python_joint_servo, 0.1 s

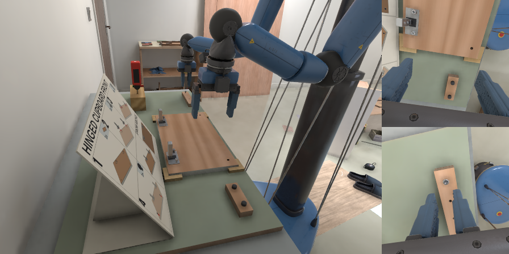R joints 44 6 89 0 -95 -126, 364 -490 96, 1 1 -100, -99 15 -1, 25. L joints -12 16 99 2 -113 94, 515 112 220, 3 -4 -100, -99 16 -3, 94. Torso joints 819. Base. Camera 790 597 483, -35 -80 -49, -93 37 4
right.servo_j([0.773, 0.105, 1.562, 0.008, -1.665, -2.192])
right.gripper.move(0.025)
left.servo_j([-0.217, 0.280, 1.720, 0.034, -1.967, 1.636])
left.gripper.move(0.094)
torso.move(0.819)
base.move(0.000, 0.000, 0.000)

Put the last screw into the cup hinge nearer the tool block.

right.servo_j([0.785, 0.111, 1.507, -0.002, -1.619, -2.217])
left.servo_j([-0.216, 0.281, 1.718, 0.034, -1.966, 1.635])
